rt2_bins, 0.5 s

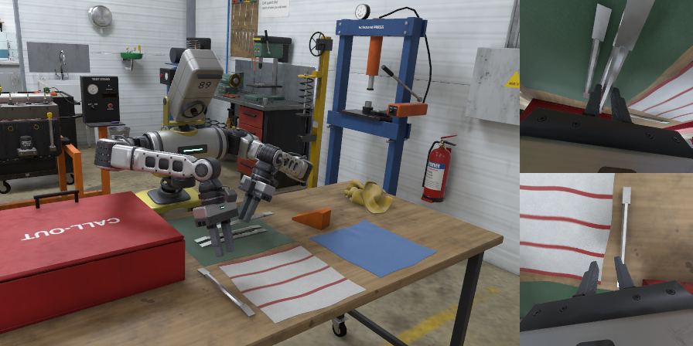R 629 -167 78, 38 6 -92, 28 -96 5, 30. L 455 6 69, 4 -45 -89, 100 8 0, 18. Base. Camera 1460 -672 573, -78 56 -28, 57 82 5

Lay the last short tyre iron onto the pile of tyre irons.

0 160 106 117 141 116 81 180 125 109 110 127 127 113 254 128 128 128
